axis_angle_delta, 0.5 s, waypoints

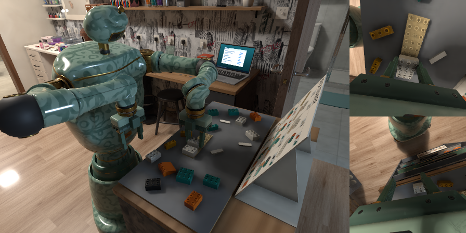R 347 -121 76, -1 0 -100, 11 99 0, 66. L 522 32 45, -1 0 -100, 100 1 -1, 47. Base. Camera 856 -522 544, -52 68 -51, 81 59 -5

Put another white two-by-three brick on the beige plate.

right position: 0.0 0.0 0.0
left position: 0.1 -0.8 -1.0; rotation: 0.86 -0.51 0.00 0.7; gripper: 3.7
base: 0.0 0.0 0.0
